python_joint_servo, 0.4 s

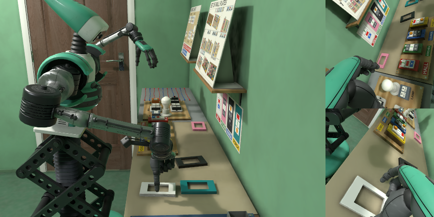R joints 83 92 -90 98 127 -71 -92, 382 -404 42, 0 0 -100, 7 100 0, 55, tips 15 -1 125, 16 94 125, 7 44 74, -10 40 66, -21 39 59. L joints 100 113 -60 124 125 -82 -27, 320 369 303, 2 0 -100, -71 70 -1, 96, tips 15 12 123, 21 -106 124, 4 -106 125, -13 -107 122, -28 -104 102. Torso joints 219. Base. Camera 369 -1270 546, 3 96 -29, 100 -3 0
right.servo_j([1.444, 1.604, -1.574, 1.707, 2.219, -1.241, -1.606])
right.gripper.move(0.055)
right.move_thumb(0.015, -0.001, 0.125)
right.move_index(0.016, 0.094, 0.125)
right.move_middle(0.007, 0.044, 0.074)
right.move_ring(-0.010, 0.040, 0.066)
right.move_little(-0.021, 0.039, 0.059)
left.servo_j([1.751, 1.977, -1.056, 2.166, 2.184, -1.426, -0.480])
left.gripper.move(0.096)
left.move_thumb(0.015, 0.012, 0.123)
left.move_index(0.021, -0.106, 0.124)
left.move_middle(0.004, -0.106, 0.125)
left.move_ring(-0.013, -0.107, 0.122)
left.move_little(-0.028, -0.104, 0.102)
torso.move(0.219)
base.move(0.000, 0.000, 0.000)

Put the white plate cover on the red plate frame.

right.servo_j([1.437, 1.599, -1.580, 1.695, 2.222, -1.235, -1.620])
right.move_thumb(0.015, 0.000, 0.125)
right.move_index(0.015, 0.094, 0.125)
